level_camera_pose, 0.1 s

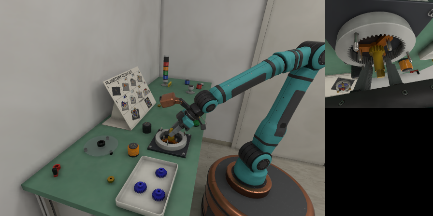R 61 474 733, -66 76 -1, 0 0 -100, 29. Camera 537, 1 42 91, 100 -4 0
R515618433434576499500500400029

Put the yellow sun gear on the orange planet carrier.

R515617433434576499500500400034
